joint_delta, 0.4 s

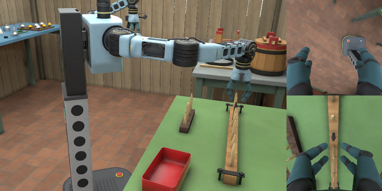R joints 89 51 -91 67 90 -88 51, 568 -373 161, 0 0 -100, 81 -58 0, 30, tips 19 -23 131, 19 23 131, -19 23 131, -19 -23 131. L joints -60 81 89 126 104 -115 121, 308 397 305, 0 0 -100, 0 -100 0, 112, tips 19 66 131, 19 -66 131, -19 -66 131, -19 66 131. Torso joints 683. Base. Camera -198 -1351 642, 29 88 -38, 95 -31 1

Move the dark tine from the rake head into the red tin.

R447487495484488555498499t500501500i500500500m500500500r500500500
